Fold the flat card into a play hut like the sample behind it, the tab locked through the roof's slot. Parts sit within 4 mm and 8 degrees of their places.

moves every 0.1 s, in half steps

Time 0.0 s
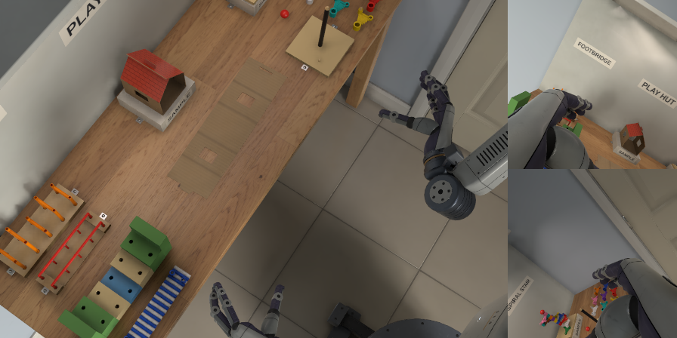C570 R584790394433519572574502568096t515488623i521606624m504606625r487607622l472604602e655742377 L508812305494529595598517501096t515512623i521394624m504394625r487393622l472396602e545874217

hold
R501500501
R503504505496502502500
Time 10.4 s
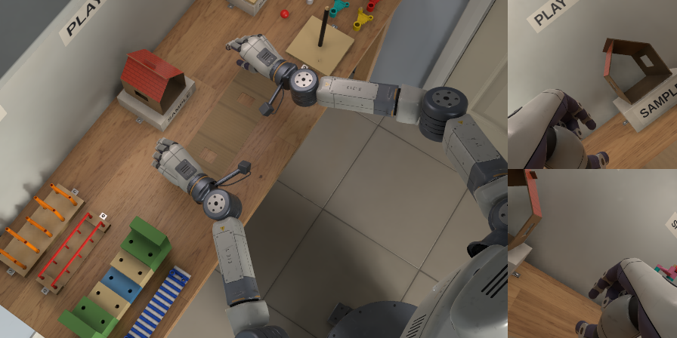C570 R500873464450573546446432549020t515523624i515571625m506543574r490540566l479539560e616839406 L459873398453575547553567448019t515477624i515429625m506457574r490460566l479461560e515852282

R490548505 L490548505
R496534502 L496536502
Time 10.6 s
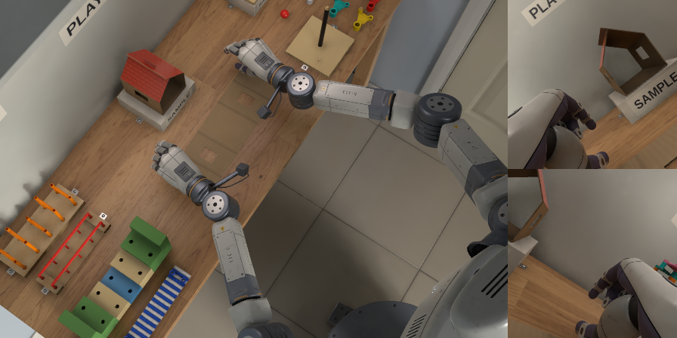C570 R499879464450574546445432549020t515523624i515571625m506543574r490540566l479539560e613842404 L458879399453575547553566447019t515477624i515429625m506457574r490460566l479461560e517853283

R511520494 L508518494
R523506483500500500500 L525506484
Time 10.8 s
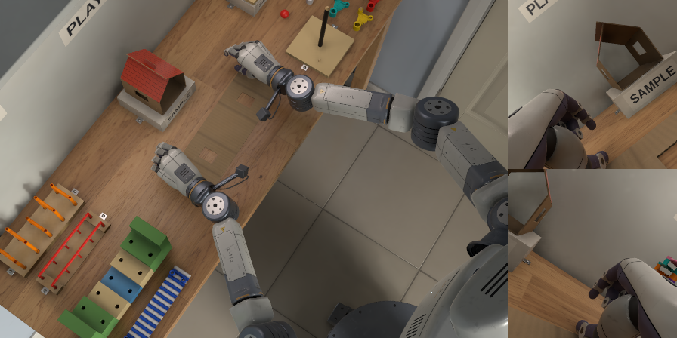C570 R500881464450574546445432549019t515524624i515571625m506543574r490540566l479539560e613844403 L459881398453575547553567447019t515476624i515429625m506457574r490460566l479461560e518854283

R547502472 L544502472t500502500
R563502460t500497500e580496518 L557502463e497536444
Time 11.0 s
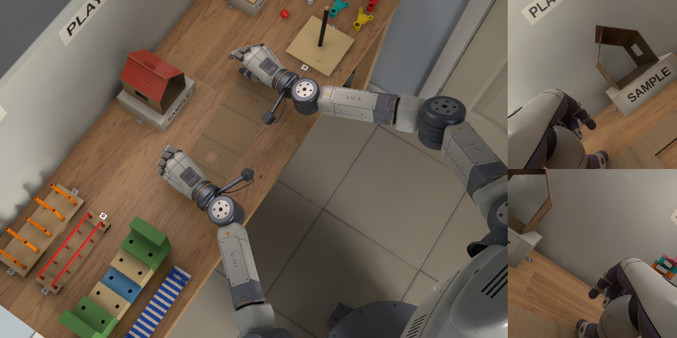C570 R504881461450574546445432549018t515524624i515571625m506543574r490540566l479539560e619844404 L463881396453575547553567448018t515476624i515429625m506457574r490460566l479461560e518857279

R575502452 L567500455
R579502448t500496500 L572500452t501503500
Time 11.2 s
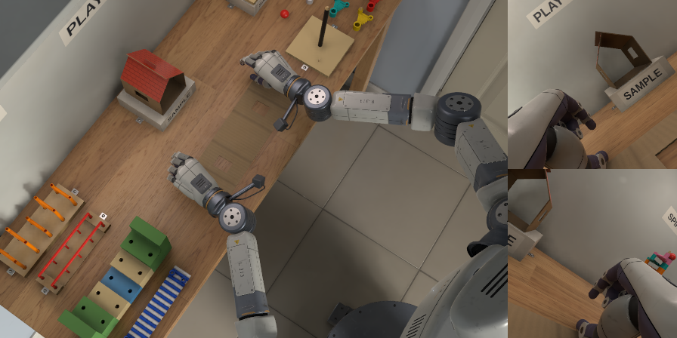C570 R509881458450574546445432549018t515524624i515571625m506543574r490540566l479539560e628844406 L468881392453575547553567448018t515476624i515429625m506457574r490460566l479461560e518861273

R578500449 L572500452t501503500
R578502452t499496501 L571502454
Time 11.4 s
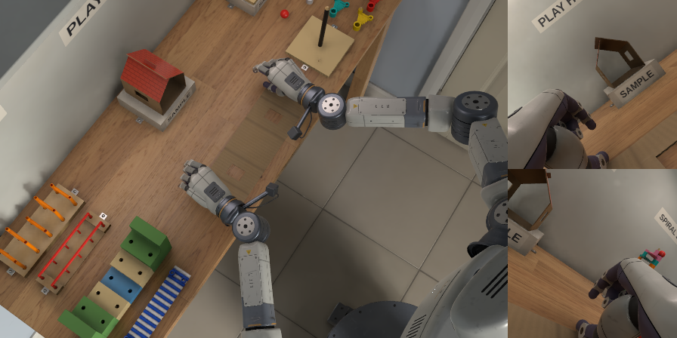C570 R519881451450574546445432549019t515523624i515571625m506543574r490540566l479539560e637843406 L477881386453575547553567448020t515477624i515429625m506457574r490460566l479461560e519865267

R573502455t499496501e572480503 L564502458e512526457
R563502460 L556502464t500503501
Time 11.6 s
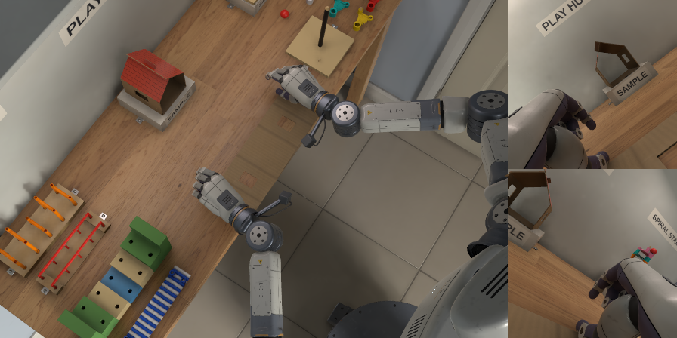C570 R527881446450574546445432549019t515524624i515571625m506543574r490540566l479539560e645842406 L484881382453575547553567448020t516477624i515429625m506457574r490460566l479461560e521868262

R544502472 L538502475
R526502483499500499500 L523502486
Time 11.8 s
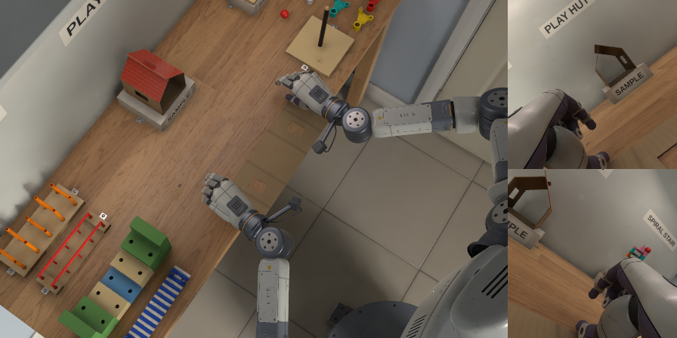C570 R532881443450574546445432549019t515523624i515571625m506543574r490540566l479539560e650840407 L488881379453574547553567448020t516477624i515429625m506457574r490460566l479461560e522870260

hold
R497498503t500495500 L497498503t499503500
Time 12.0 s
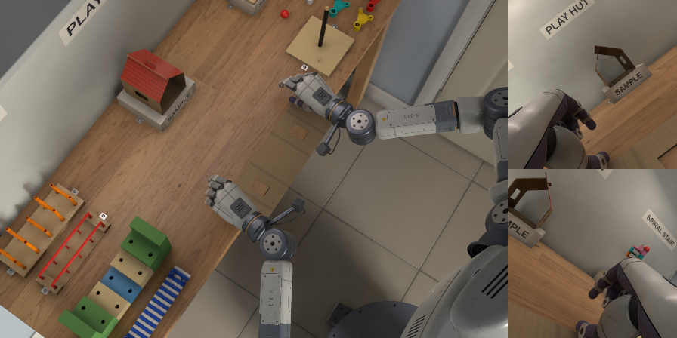C570 R534881442450574546445433550019t515523624i515571625m506543574r490540566l479539560e651839407 L490881378453575547553567448020t515477624i515429625m506457574r490460566l479461560e522870259

R492488506 L493488505
R493478505 L493476505
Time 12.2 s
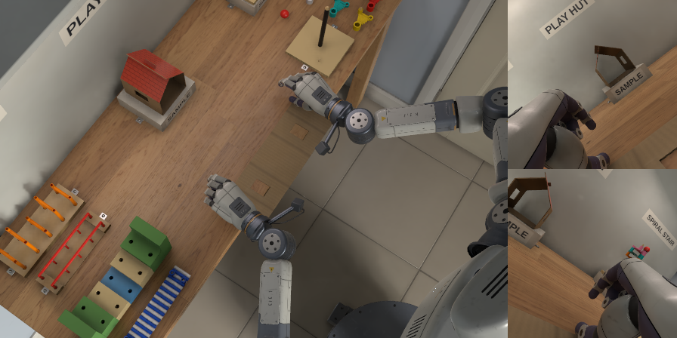C570 R533880442451574545445433550023t515520624i515571625m506543574r490540566l479539560e651839407 L489880378453575547553566447022t515479624i515429625m506457574r490460566l479461560e522870259

R497480503t500501500 L497478503t500499500
R500490500t500503500 Lt500498500
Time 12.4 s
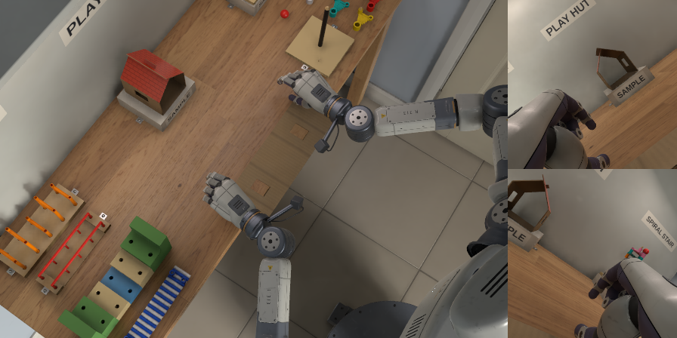C570 R533878442451574545445433550024t515519624i515571625m506543574r490540566l479539560e651838407 L489878379453575547553566447022t515480624i515429625m506457574r490460566l479461560e521869260

hold
Rt500502500
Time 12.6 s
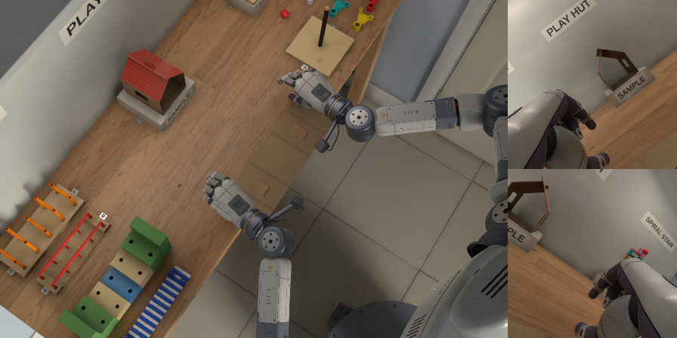C570 R533877442451574545445433550021t515521624i515571625m506543574r490540566l479539560e651838407 L489877379453575547553566447021t515478624i515429625m506457574r490460566l479461560e521869260

R499500501
hold
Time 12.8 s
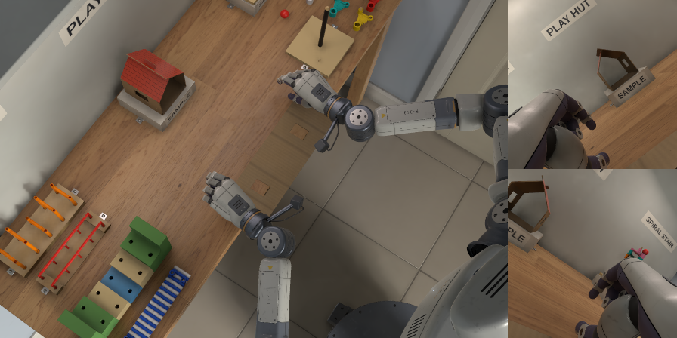C570 R533877442451574545445433550021t515522624i515571625m506543574r490540566l479539560e651838407 L489877379453575547553567447021t515478624i515429625m506457574r490460566l479461560e521869260

R505500497503500500500 L505500497500500503500
R530500479516502506500 L532502483501496514500
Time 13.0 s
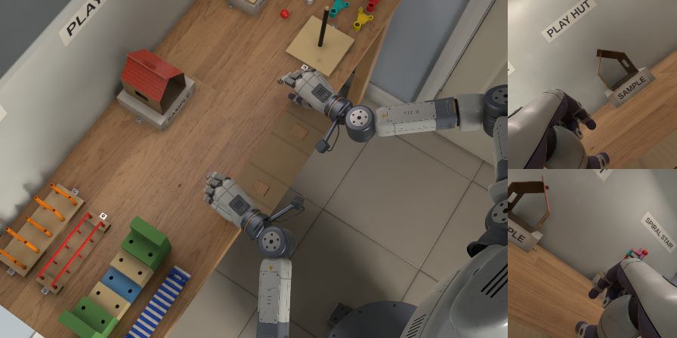C570 R533877442450573547445432548021t515522624i515571625m506543574r490540566l479539560e651838407 L490877378452574547552568448021t515478624i515429625m506457574r490460566l479461560e521869260

R556502459528502511500 L559502467500490527500e533528481
R571502445533502517500e551506482 L577500456500486533500e541532478
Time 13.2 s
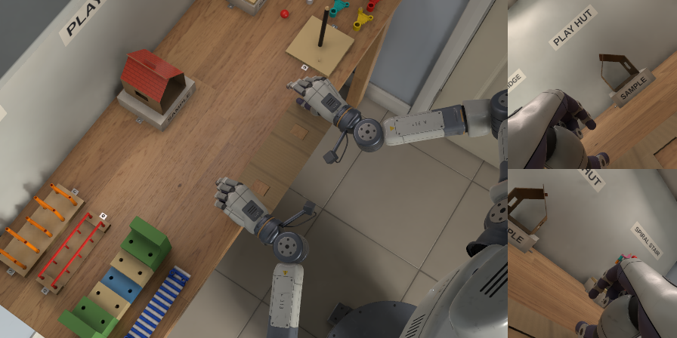C570 R538877439449568553448426543021t515522624i515571625m506544574r490540566l479539560e656839405 L494878375445570546548571449021t515478624i515429625m506457574r490460566l479461560e525872258

R572500444535502518500 L578498455501486535500e543530479
R571502445538502518500 L577502456502486537500e544528481
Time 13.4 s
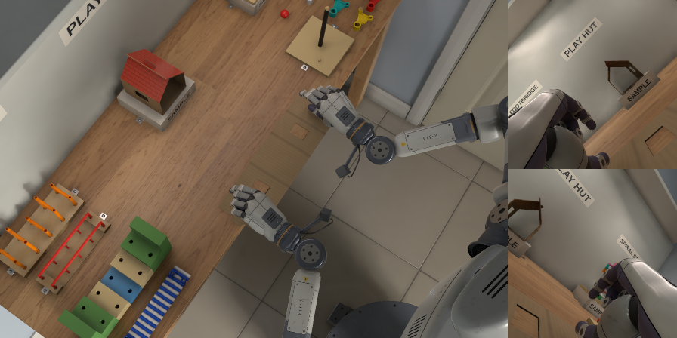C570 R546877433445557561453419534021t515522624i515571625m506544574r490540566l479539560e661839404 L502877370435562543542577451021t515478624i515429625m506457574r490460566l479461560e529875255

R571504445538502518500 L577504456502486537500e542526484
R571504445536502516500 L577502456502486534500
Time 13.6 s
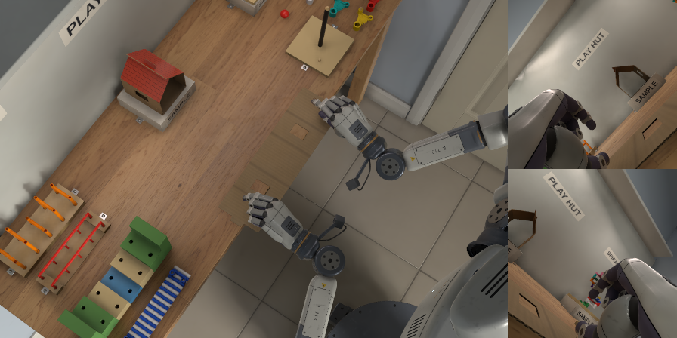C570 R554876427442542570460411520021t515522624i515571625m506544574r490540566l479539560e665840402 L512877364423550539531583454021t515478624i515429625m506457574r490460566l479461560e533878254

R568506448536502516500 L574502456502486534500
R558510456536504516500 L563510463502484534500
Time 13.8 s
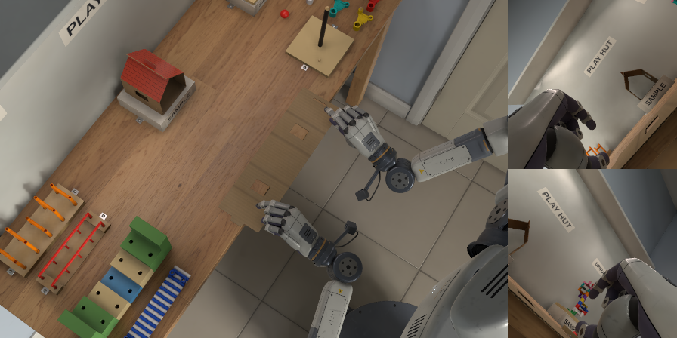C570 R560876423441533574464408512021t515522624i515571625m506544574r490540566l479539560e667841400 L517876361418543536526586456021t515478624i515429625m506457574r490460566l479461560e537880252

R548520465535508515500 L551518470500482533500
R530530479533514514500 L532528483500478533500
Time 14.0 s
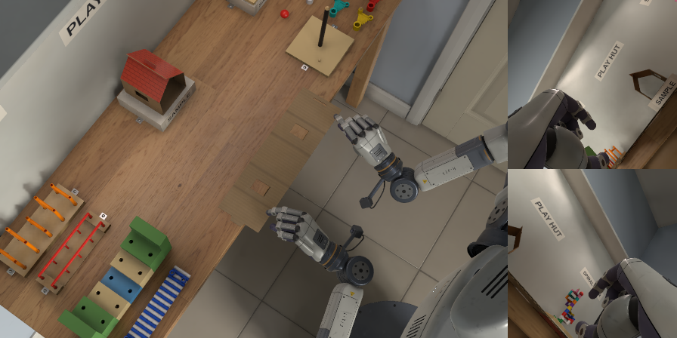C570 R565877419441520578469405501021t515522624i515571625m506544574r490540566l479539560e668845398 L523878357411533531518589458021t515478624i515429625m506457574r490460566l479461560e541882253

R514538491533516514500 L515534492500474530500
R503542500531518514500 L504540498502472528500
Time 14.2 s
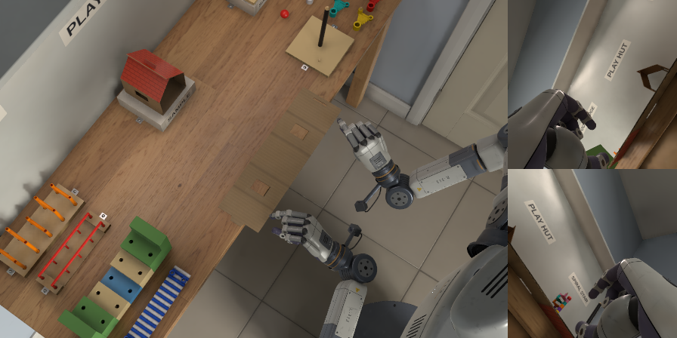C570 R567881418446504584475404489021t515522624i515571625m506544574r490540566l479539560e665851395 L524881356404520521510591460021t515478624i515429625m506457574r490460566l479461560e545882256

R497542503529518513500 L500540500500472527500e528494552
R497536503523516510500 L500532500501478523500e514488550
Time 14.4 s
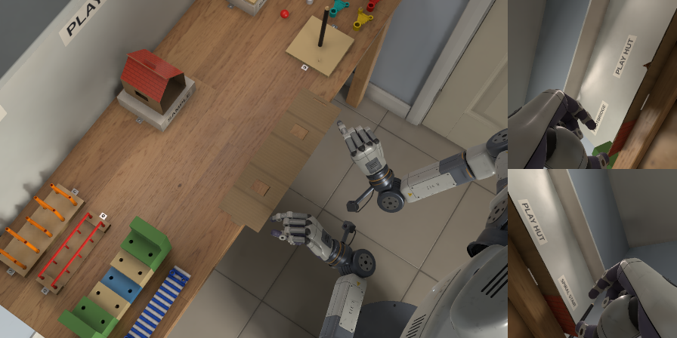C570 R567885418451494587478404481021t515522624i515571625m506543574r490540566l479539560e661858391 L524885355401511512505592461021t515478624i515429625m506457574r490460566l479461560e548882261

R497528500516512506500 L499524499501484517500e504486544
R500514500507508504500 L497512500500490508500e500492527
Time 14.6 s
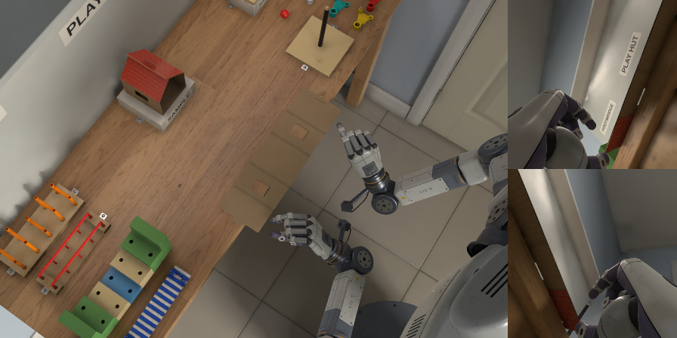C570 R567888418455488588479405477021t515522624i515571625m506543574r490540566l479539560e657862388 L524887355400505507502592461021t515478624i515429625m506457574r490460566l479461560e549881266

R500504500 Le499498510
L500500500
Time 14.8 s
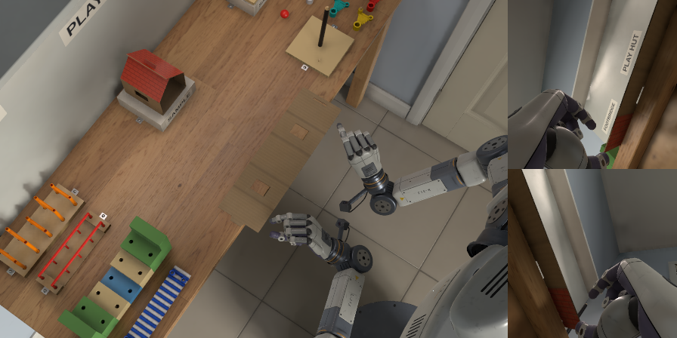C570 R567888418456488589480405477021t515522624i515571625m506544574r490540566l479539560e656863388 L524887355400505506502592462021t515478624i515429625m506457574r490460566l479461560e549880267

hold
hold
R489500509501498501500t500505500i500496500 L491502508t500495500i500504500
